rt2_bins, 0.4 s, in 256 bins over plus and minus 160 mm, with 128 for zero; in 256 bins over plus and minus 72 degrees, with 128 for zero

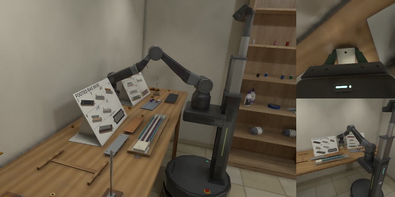R 719 177 15, 0 0 -100, -47 -88 0, 58. Base. Camera 68 1531 571, 25 -92 -31, -96 -28 6

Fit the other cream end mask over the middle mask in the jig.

0 127 128 158 128 128 128 145 128 128 128
